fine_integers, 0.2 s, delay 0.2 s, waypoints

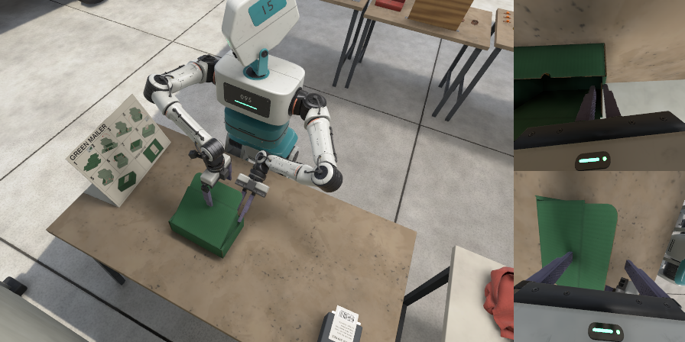R 422 35 169, -5 0 -100, -100 2 5, 128. L 466 141 107, 86 -1 -52, -4 99 -9, 18. Base. Camera 981 451 1220, -55 -25 -80, -47 88 4
42199,3506,16891,21747,-22160,-574,12757,46607,14143,10699,-1025,21125,-735,1793,0,0,0

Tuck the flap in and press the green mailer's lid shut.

42067,3540,16759,21642,-22223,-645,12800,42964,16738,11699,1232,23988,322,1792,-16,4,0
